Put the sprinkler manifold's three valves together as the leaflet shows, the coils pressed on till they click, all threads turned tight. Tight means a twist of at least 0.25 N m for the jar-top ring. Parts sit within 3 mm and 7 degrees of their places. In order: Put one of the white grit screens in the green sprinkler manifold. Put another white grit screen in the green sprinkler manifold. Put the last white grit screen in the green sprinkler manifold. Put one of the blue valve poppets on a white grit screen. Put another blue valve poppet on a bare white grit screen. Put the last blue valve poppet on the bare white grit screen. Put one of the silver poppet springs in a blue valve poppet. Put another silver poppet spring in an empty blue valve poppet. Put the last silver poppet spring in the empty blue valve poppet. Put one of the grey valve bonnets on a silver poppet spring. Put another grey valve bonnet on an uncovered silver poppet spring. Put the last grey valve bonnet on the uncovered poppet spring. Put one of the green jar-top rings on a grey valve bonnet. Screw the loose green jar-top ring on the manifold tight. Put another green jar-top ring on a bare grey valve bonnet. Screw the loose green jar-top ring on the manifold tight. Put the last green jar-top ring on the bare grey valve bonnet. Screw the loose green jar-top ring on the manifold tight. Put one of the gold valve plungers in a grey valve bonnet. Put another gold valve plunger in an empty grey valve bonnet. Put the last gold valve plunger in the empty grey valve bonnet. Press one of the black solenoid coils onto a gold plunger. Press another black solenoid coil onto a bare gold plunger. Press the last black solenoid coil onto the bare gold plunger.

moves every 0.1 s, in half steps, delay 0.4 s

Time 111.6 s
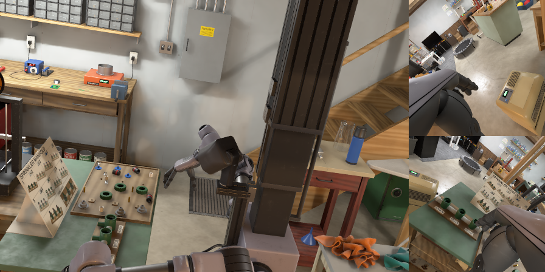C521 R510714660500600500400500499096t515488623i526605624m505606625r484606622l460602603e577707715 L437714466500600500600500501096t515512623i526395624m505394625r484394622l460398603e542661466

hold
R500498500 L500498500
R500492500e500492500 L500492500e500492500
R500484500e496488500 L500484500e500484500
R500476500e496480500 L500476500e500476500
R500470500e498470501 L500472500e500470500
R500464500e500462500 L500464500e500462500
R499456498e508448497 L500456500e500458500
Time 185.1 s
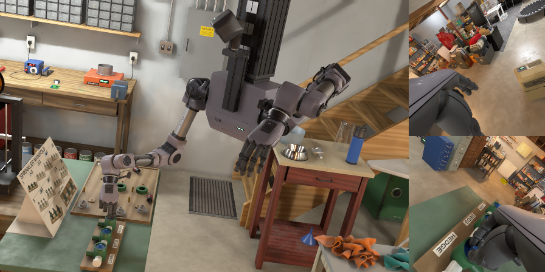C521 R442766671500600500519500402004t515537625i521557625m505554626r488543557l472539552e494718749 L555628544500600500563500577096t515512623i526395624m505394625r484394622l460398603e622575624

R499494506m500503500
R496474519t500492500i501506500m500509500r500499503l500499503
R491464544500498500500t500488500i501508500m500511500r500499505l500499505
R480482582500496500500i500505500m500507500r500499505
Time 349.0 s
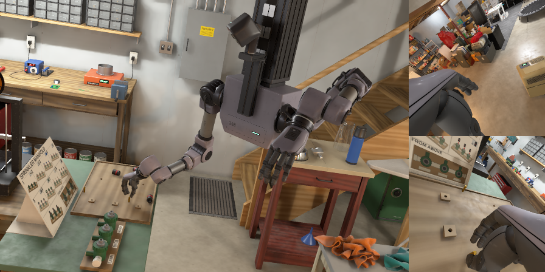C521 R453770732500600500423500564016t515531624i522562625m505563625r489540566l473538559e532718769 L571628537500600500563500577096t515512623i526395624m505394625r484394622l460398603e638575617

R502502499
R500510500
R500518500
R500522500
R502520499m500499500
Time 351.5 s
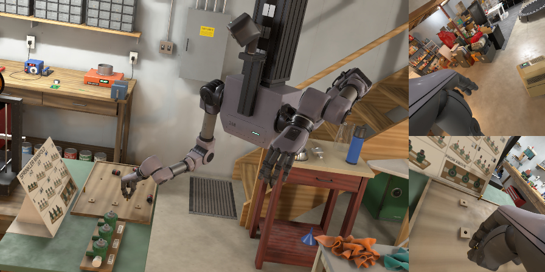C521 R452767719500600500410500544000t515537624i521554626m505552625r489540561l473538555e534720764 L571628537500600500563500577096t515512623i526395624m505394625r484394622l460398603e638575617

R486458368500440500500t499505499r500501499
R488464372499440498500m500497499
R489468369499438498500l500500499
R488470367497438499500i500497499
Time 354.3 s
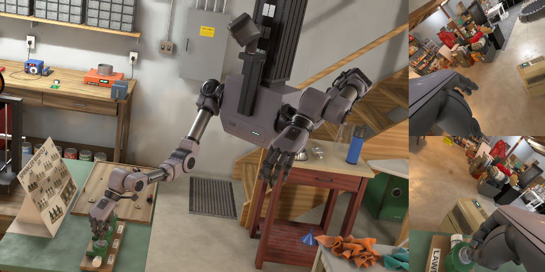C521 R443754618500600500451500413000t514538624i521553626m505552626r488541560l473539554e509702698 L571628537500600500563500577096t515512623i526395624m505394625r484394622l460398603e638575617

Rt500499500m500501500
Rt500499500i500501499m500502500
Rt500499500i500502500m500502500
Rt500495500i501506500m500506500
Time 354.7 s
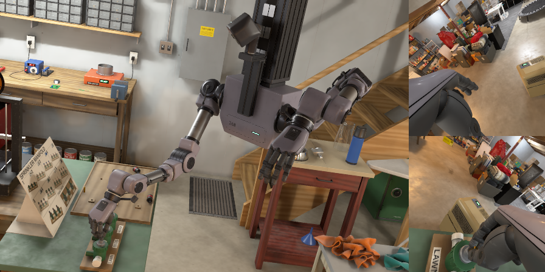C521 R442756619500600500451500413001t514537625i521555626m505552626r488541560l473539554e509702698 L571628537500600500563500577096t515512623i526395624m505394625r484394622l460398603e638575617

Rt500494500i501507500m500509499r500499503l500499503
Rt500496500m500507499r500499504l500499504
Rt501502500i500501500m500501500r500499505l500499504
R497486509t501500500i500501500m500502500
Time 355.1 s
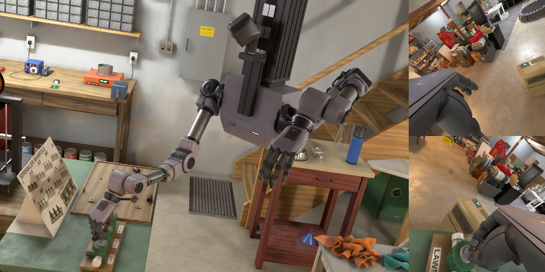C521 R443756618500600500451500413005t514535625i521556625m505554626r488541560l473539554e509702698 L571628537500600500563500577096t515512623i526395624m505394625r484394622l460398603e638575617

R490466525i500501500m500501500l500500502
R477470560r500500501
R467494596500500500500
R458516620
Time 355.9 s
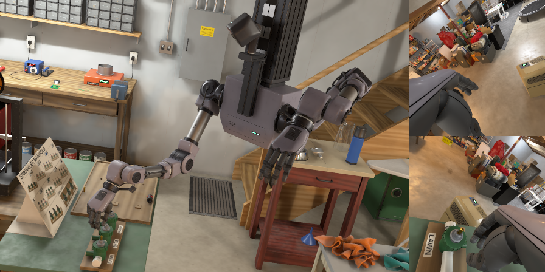C521 R437752633500600500451500413017t515531625i522563625m505563625r489540566l473538560e508707706 L571628537500600500563500577096t515512623i526395624m505394625r484394622l460398603e638575617

R454520628
R455520622
R455522625
R455522625
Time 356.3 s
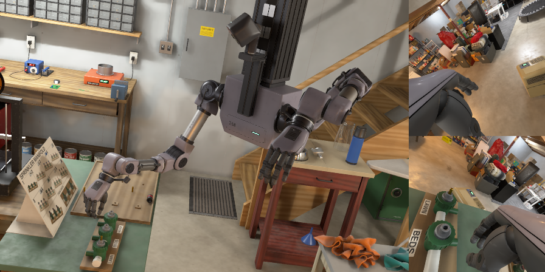C521 R428756659500600500451500413017t515531625i522563625m505563625r489540566l473538560e502714728 L571628537500600500563500577096t515512623i526395624m505394625r484394622l460398603e638575617

R455520625
R455520625
R453520623
R455520625
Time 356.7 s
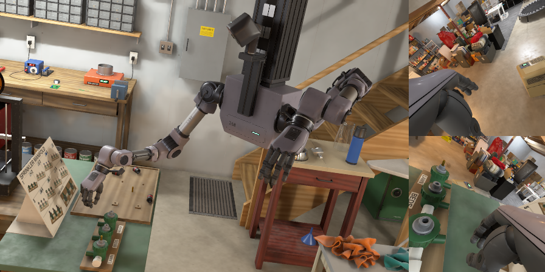C521 R419761684500600500451500413017t515531625i522563625m505563625r489540566l473538560e494712753 L571628537500600500563500577096t515512623i526395624m505394625r484394622l460398603e638575617

R456520624
R457520621
R455520622
R462518603
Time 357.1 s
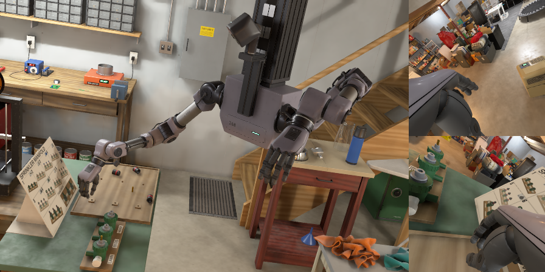C521 R409765710500600500451500413017t515531625i522563625m505563625r489540566l473538560e486702774 L571628537500600500563500577096t515512623i526395624m505394625r484394622l460398603e638575617

R472518575
R485516543
R495508518
hold
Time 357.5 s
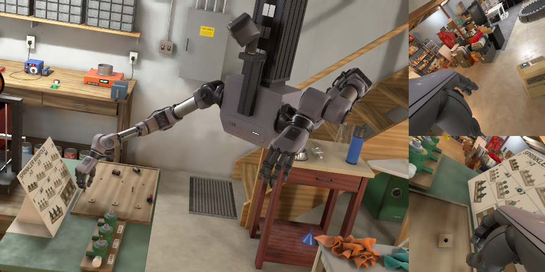C521 R401769732500600500451500413017t515531625i522563625m505563625r489540566l473538560e480691786 L571628537500600500563500577096t515512623i526395624m505394625r484394622l460398603e638575617

R500500500
hold
hold
R502506499
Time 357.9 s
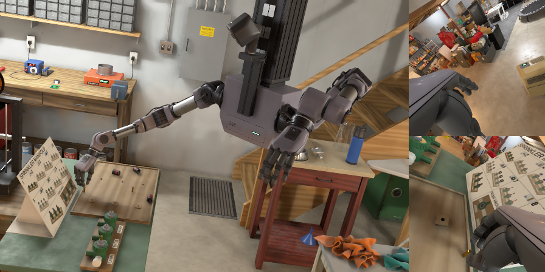C521 R397771743500600500451500413017t515531625i522563625m505563625r489540566l473538560e477688786 L571628537500600500563500577096t515512623i526395624m505394625r484394622l460398603e638575617

R502514499
R501522497
R499522498t500501500
R499516498t500505500i500496500m500496500
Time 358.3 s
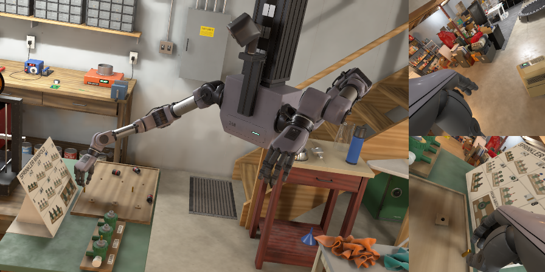C521 R397771743500600500451500413017t515531625i522563625m505563625r489540566l473538560e477688786 L571628537500600500563500577096t515512623i526395624m505394625r484394622l460398603e638575617

R500512500t500506500i500495500m500495500
Rt500505500i500495500m500495500
Rt500505500i499494500m500495500
Rt500505500i499495500m500495500
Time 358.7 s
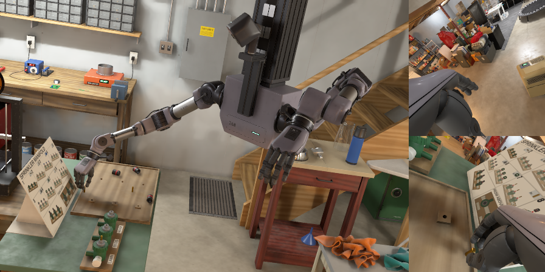C521 R397775743500600500451500413016t515531625i522563625m505563625r489540566l473538560e478691783 L571628537500600500563500577096t515512623i526395624m505394625r484394622l460398603e638575617

Rt500505500i499494500m500495500
Rt500502499i500498499m500499499
Rt500506497i500497498m500498498r500500498l500500499
Rr500500497l500500497
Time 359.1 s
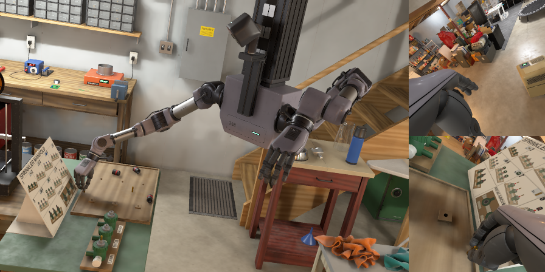C521 R397776743500600500451500413003t515538625i521556626m505556625r489540566l473538560e477692781 L571628537500600500563500577096t515512623i526395624m505394625r484394622l460398603e638575617

Rt501507498i500497499m500497499
Rr500500497
R507488488r500500497l500500498
R515472469
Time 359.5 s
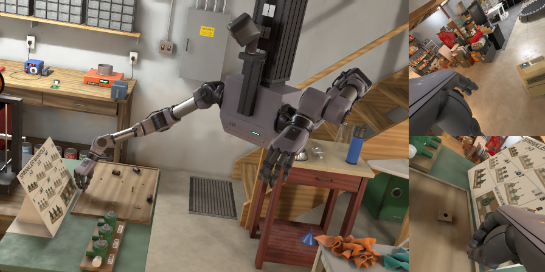C521 R397776743500600500451500413000t515539624i521554625m505555625r489540565l473538559e477691781 L571628537500600500563500577096t515512623i526395624m505394625r484394622l460398603e638575617

R528462437
R542466403i500496499m500496499r500501499l500501499
R555470383
R558472376
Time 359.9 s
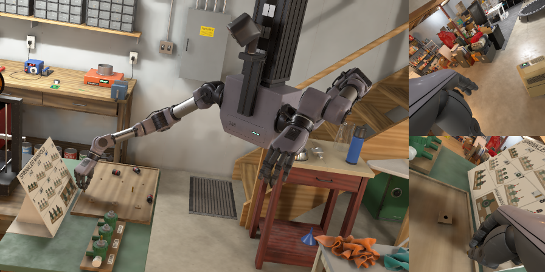C521 R398775741500600500451500413000t515540624i521554625m505555625r489540561l473538556e478691782 L571628537500600500563500577096t515512623i526395624m505394625r484394622l460398603e638575617

R555470376
R555470376
R555472379
R555472376
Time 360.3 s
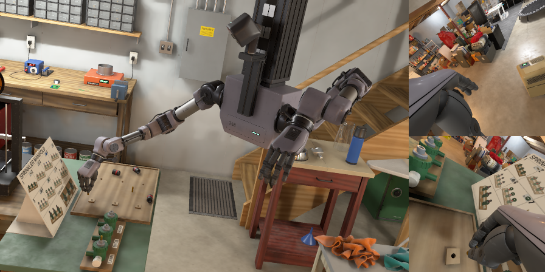C521 R407768722500600500451500413000t515539624i521554626m505554626r488541560l473538555e483695784 L571628537500600500563500577096t515512623i526395624m505394625r484394622l460398603e638575617

R557470375
R557470378
R555472379
R554472377
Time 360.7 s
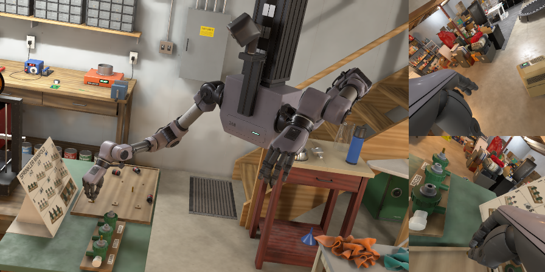C521 R419762696500600500450500413000t515539624i521554626m505554626r488541560l473538555e491706772 L571628537500600500563500577096t515512623i526395624m505394625r484394622l460398603e638575617

R553472380
R556472380
R548480397
R537492421
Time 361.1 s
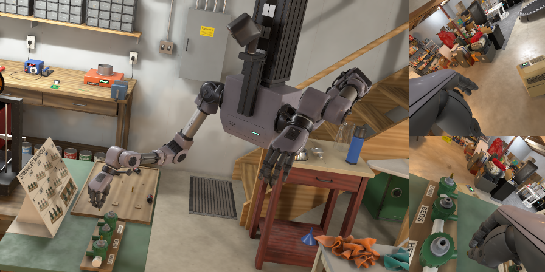C521 R430756671500600500450500413000t515539624i521554626m505554626r488541560l473538555e500715748 L571628537500600500563500577096t515512623i526395624m505394625r484394622l460398603e638575617

R521502455
hold
hold
hold
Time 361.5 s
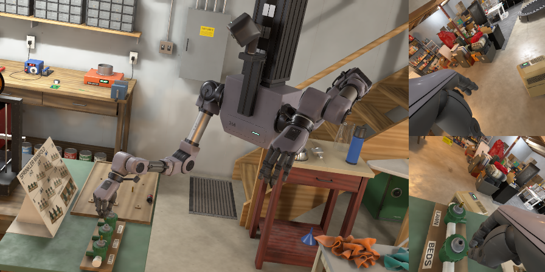C521 R440751648500600500451500413000t515539624i521554626m505554626r488541560l473538555e510716724 L571627537500600500563500577096t515512623i526395624m505394625r484394622l460398603e638575617

hold
R500504500
R499508498
R499510498
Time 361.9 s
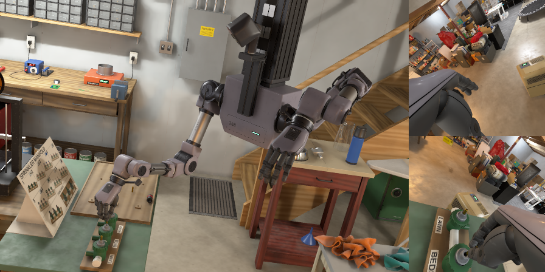C521 R442751645500600500451500413000t515539624i521554626m505554626r488541560l473538555e512715719 L571628537500600500563500577096t515512623i526395624m505394625r484394622l460398603e638575617

R499510498
R500510500
R501510502t500506498i500497499m500497498
R500510500
R500510500
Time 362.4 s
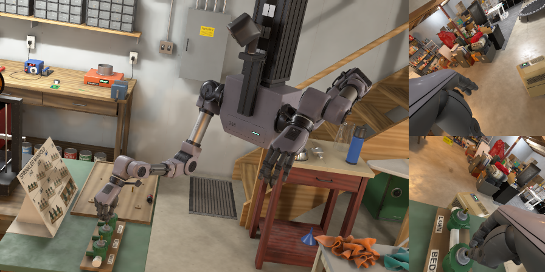C521 R442753644500600500451500413000t515539624i521554626m505554626r488541560l473538555e512715719 L571628537500600500563500577096t515512623i526395624m505394625r484394622l460398603e638575617

R500508500t500503499i500499499m500498499
R500506500t501500500i500501500m500500501
R500504500t500499500m500501500
Ri500501500m500501500
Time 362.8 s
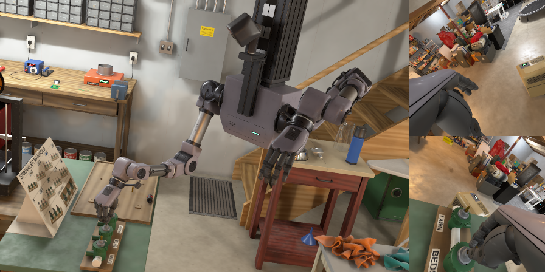C521 R442755644500600500451500413000t515539624i521554626m505554625r488541560l473538555e513715719 L571628537500600500563500577096t515512623i526395624m505394625r484394622l460398603e638575617

Rt500499500i500501500m500501500
Rt500498500i500502500m500502500
Rt500495500i501506500m500506500r500500501
Rt500494500i501507500m500507500r500499503l500499503
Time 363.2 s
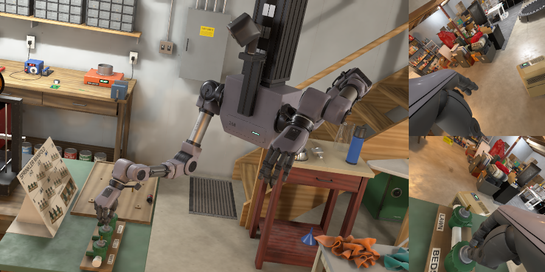C521 R442756644500600500451500413002t516538625i521555626m505555626r488541560l473538555e513715719 L571628537500600500563500577096t515512623i526395624m505394625r484394622l460398603e638575617

Rt500496500i500505500m500505500r500499504l500499504
Rr500499504
R501498502m500499500r500500503l500500502
R501482513500504500500t500499500i500501500m500501500r500500502
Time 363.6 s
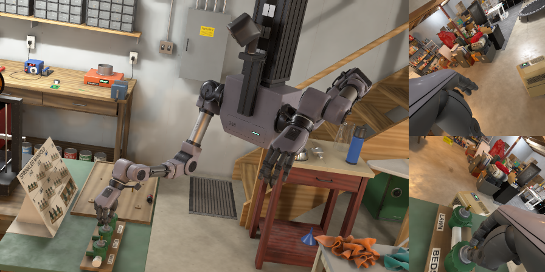C521 R442756644500600500451500413006t515536625i521557625m505557626r488541560l473538555e513715719 L571628537500600500563500577096t515512623i526395624m505394625r484394622l460398603e638575617

R503462531500508500500l500500501
R506466568500520500500
R510488603500530500500
R513508627502536499500
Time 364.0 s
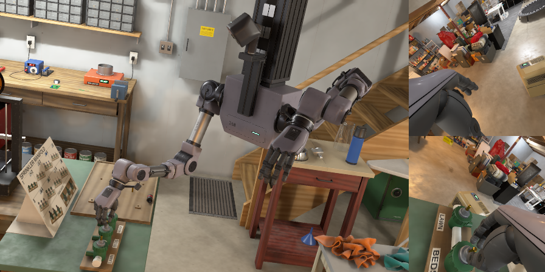C521 R442756644500600500451500413015t515532625i522562625m505562626r489540565l473538559e513715719 L571628537500600500563500577096t515512623i526395624m505394625r484394622l460398603e638575617

R513512634502538499500
R511514631500538500500
R514516632500538500500
R514520632500538500500
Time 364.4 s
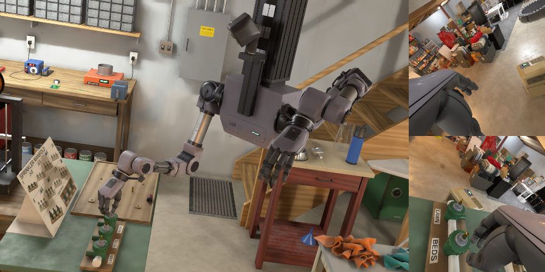C521 R443751657500600500440500420017t515531625i522563625m505563626r489540566l473538559e516718729 L571628537500600500563500577096t515512623i526395624m505394625r484394622l460398603e638575617

R513522630502538499500
R512526628502538499500
R511530627500536500500
R512534626500536500500
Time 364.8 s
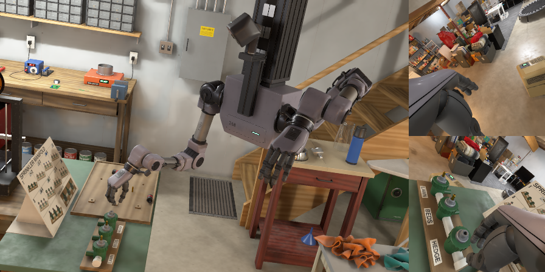C521 R446753684500600499421500439017t515531625i522563625m505563626r489540566l473538559e523721755 L571628537500600500563500577096t515512623i526395624m505394625r484394622l460398603e638575617

R513538627502536499500
R513540627502538499500
R512540626500536500500
R512536626500532500500
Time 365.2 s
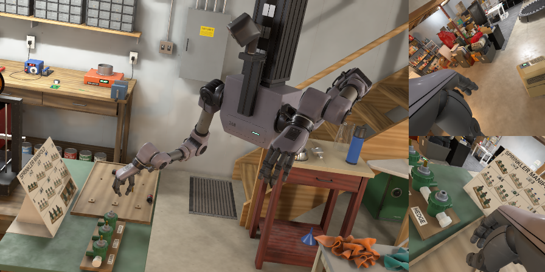C521 R449758711500600500407500463017t515531625i522563625m505563626r489540566l473538559e525713782 L571628537500600500563500577096t515512623i526395624m505394625r484394622l460398603e638575617

R512530621500524500500
R510520601500514500500
R508514576
R506506542500502500500
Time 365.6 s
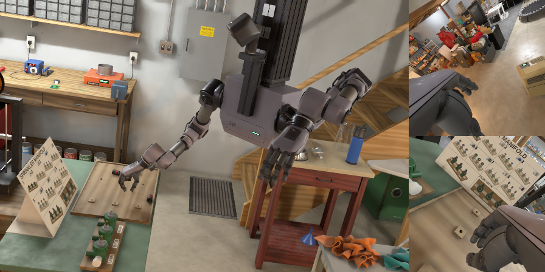C521 R451766737500600500401500488017t515531625i522563625m505563626r489540566l473538559e525699804 L571628537500600500563500577096t515512623i526395624m505394625r484394622l460398603e638575617

R503502515
hold
hold
R498510501
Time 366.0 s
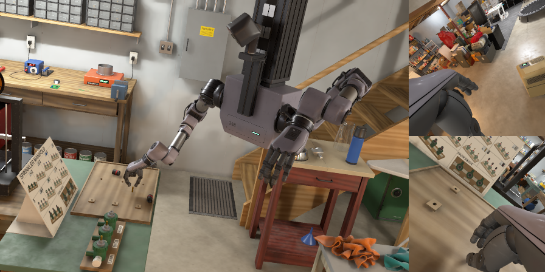C521 R453771758500600500400500499017t515531625i522563625m505563626r489540566l473538559e519683817 L571628537500600500563500577096t515512623i526395624m505394625r484394622l460398603e638575617

R497520499
R499524498
R501520497t500502500i500498500m500497500
R501514502t500506500i499495500m500494500
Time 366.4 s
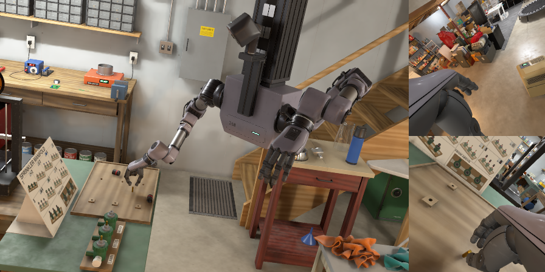C521 R454771760500600500400500499017t515531625i522563625m505563626r489540566l473538559e519681818 L571628537500600500563500577096t515512623i526395624m505394625r484394622l460398603e638575617

R500510500i499494500
Rt500505500i499494500m500494500
Rt500505500i499494500m500494500
Rt500505500i499494500m500494500
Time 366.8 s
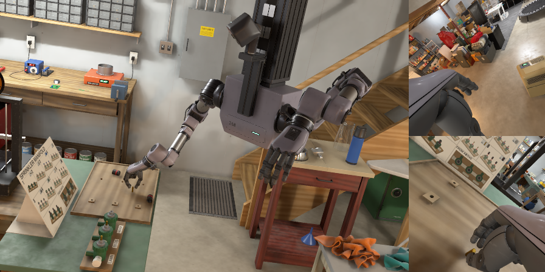C521 R453775760500600500400500499016t515531625i522563625m505563626r489540566l473538559e522685816 L571628537500600500563500577096t515512623i526395624m505394625r484394622l460398603e638575617

Rt500502499m500497499
Rt500505498i500497499m500498498r500500499l500500499
Rt500506497i500498498m500498498r500500497l500500498
Rl500500497
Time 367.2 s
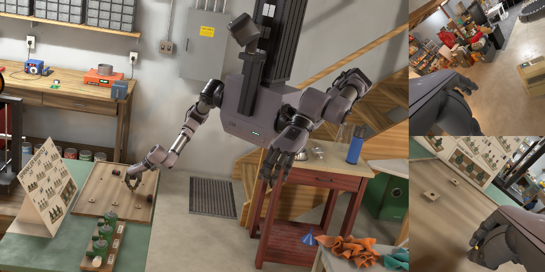C521 R453776760500600500400500499003t515538625i521556626m505555626r489540566l473538559e523687815 L571628537500600500563500577096t515512623i526395624m505394625r484394622l460398603e638575617

Rr500500497
R501496497r500501497l500500498
R499482479
R493464457500498500500
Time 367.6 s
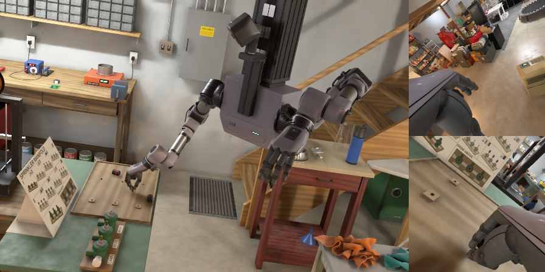C521 R453776760500600500400500499000t515539624i521553626m505554626r489540564l473538559e523687815 L571628537500600500563500577096t515512623i526395624m505394625r484394622l460398603e638575617

R488458419500494500500t501504499l500501499
R486462390500492500500
R487468373500494500500
R483466371500494500500
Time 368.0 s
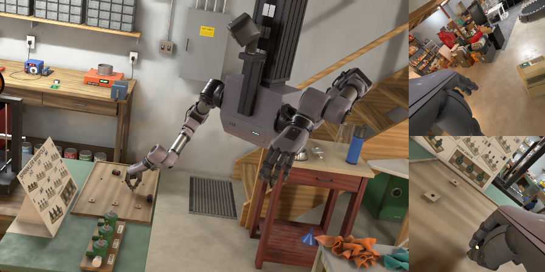C521 R454776760500600500400500499000t515539624i521554625m505554626r489541561l473538556e523687815 L571628537500600500563500577096t515512623i526395624m505394625r484394622l460398603e638575617

R483466371500492500500
R482464369500492500500
R484466372501492502500
R483466371501492502500
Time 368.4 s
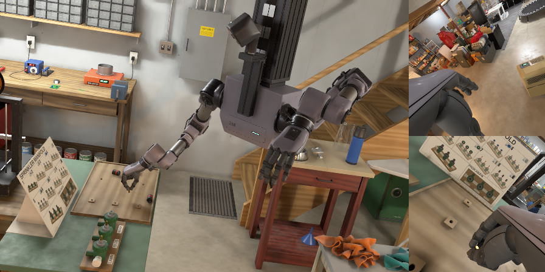C521 R451767739500600500400500495000t515539624i521554625m505554626r488541560l473538555e525700803 L571628537500600500563500577096t515512623i526395624m505394625r484394622l460398603e638575617

R484468372500492500500
R484466372500492500500
R484466372500492500500
R486470383500494500500
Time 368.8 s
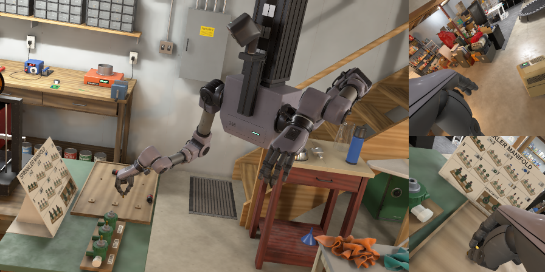C521 R447760712500600500401500490000t516539624i521554625m505554626r488541560l473538555e529717774 L571628537500600500563500577096t515512623i526395624m505394625r484394622l460398603e638575617

R488482405498496501500
R491496432
R496504464500498500500
hold
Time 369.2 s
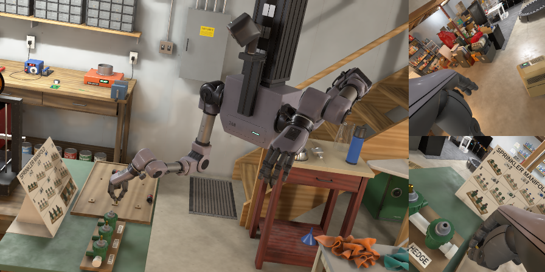C521 R444753686500600500401500484000t516539624i521554625m505554626r488541560l473538555e528721743 L571628537500600500563500577096t515512623i526395624m505394625r484394622l460398603e638575617

hold
hold
hold
R499504503
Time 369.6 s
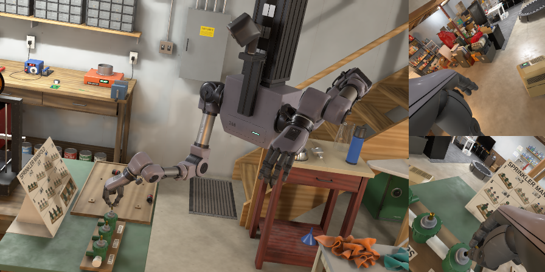C521 R442751670500600500402500482000t516539624i521554625m505554626r488541560l473538555e526719728 L571628537500600500563500577096t515512623i526395624m505394625r484394622l460398603e638575617

R501510502
R501514502
R500512500
R500512500
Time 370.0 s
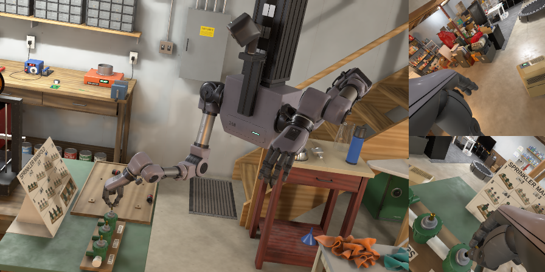C521 R442751670500600500402500482000t516539624i521554625m505554626r488541560l473538555e526719728 L571628537500600500563500577096t515512623i526395624m505394625r484394622l460398603e638575617

R500512500
R500510500t500502499i500499500m500498499
R499506498t500501500i500499500m500499500
Rt500499500i500501500m500501500
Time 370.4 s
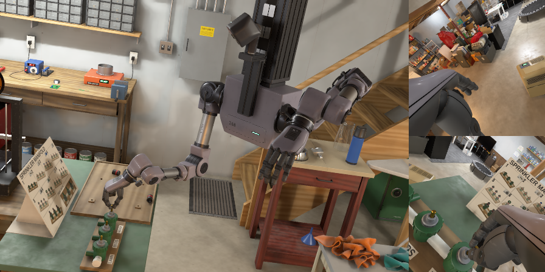C521 R442754671500600500402500482000t516539624i521554625m505554626r488541560l473538555e526720729 L571628537500600500563500577096t515512623i526395624m505394625r484394622l460398603e638575617

hold
Rt500499500i500502500m500502500
Rt500499500
Rt500496500i500505500m500505500
